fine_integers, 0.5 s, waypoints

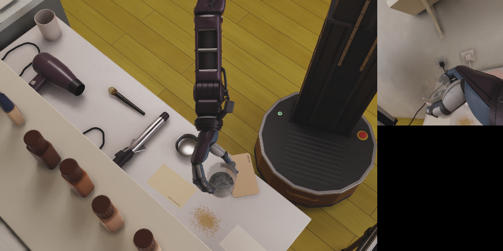R 636 -284 252, 48 75 -46, 84 -54 -1, 57, tips 13 5 105, 18 74 106, 3 75 105, -11 74 102, -23 71 92. Camera 992 -213 1192, -44 -18 -88, -32 95 -3
63607,-28415,25233,-20413,-11108,-12377,5731,1257,467,10464,1779,7414,10555,327,7502,10511,-1063,7378,10232,-2271,7149,9175

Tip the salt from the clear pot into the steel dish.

55554,-36168,24594,-22413,-12381,-9454,4262,1287,2110,10360,1768,6465,10554,335,6956,10443,-1047,7132,10234,-2271,7154,9172
